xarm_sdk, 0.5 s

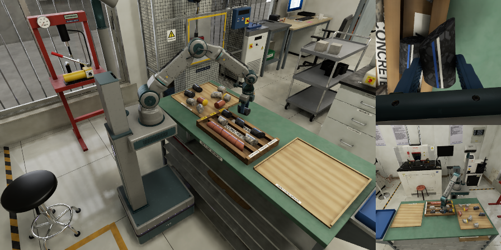R 595 -255 112, 0 1 -100, 95 33 0, 49. Base. Camera -337 -1059 886, 42 68 -60, 84 -54 -1
arm.set_servo_cartesian([595.4, -254.7, 111.9, 179.8, -0.3, 109.1])
arm.set_gripper_position(380)
base.move(0.0, 0.0, 0.0)

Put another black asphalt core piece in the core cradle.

arm.set_servo_cartesian([572.5, -346.9, 112.3, 180.0, -0.1, 94.7])
arm.set_gripper_position(295)
